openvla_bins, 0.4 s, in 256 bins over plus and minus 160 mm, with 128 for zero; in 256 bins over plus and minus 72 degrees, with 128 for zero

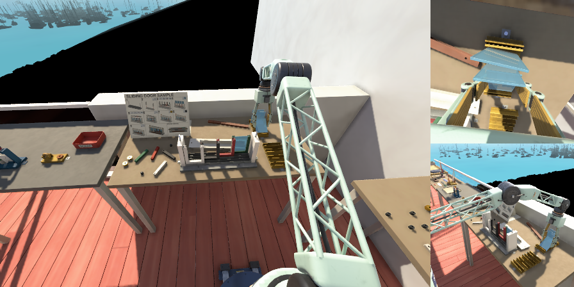R 336 -145 1202, 2 88 48, 100 -5 5, 82. Base. Camera 782, 0 -72 -69

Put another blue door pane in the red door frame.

131 112 95 131 128 128 106 128 128 128
